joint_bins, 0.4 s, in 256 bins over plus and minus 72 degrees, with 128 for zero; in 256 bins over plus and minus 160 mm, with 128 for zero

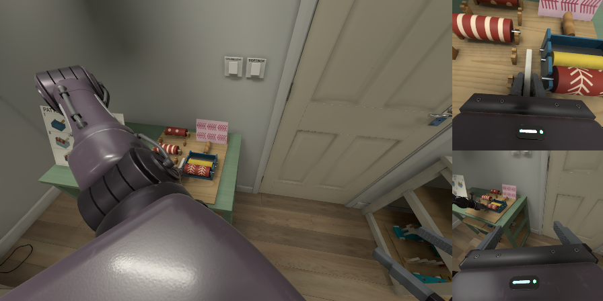R joints 7 55 6 136 -64 11 -110, 406 -94 344, 31 85 -42, 94 -35 -2, 110. L joints 22 101 -115 113 48 -35 -73, 206 567 33, 54 47 -70, 66 -75 0, 19. Torso joints 739. Base. Camera 102 63 688, 42 52 -75, 78 -63 0

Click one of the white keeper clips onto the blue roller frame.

128 128 128 128 128 128 128 255 128 128 128 128 127 128 128 16 128 128 128 128
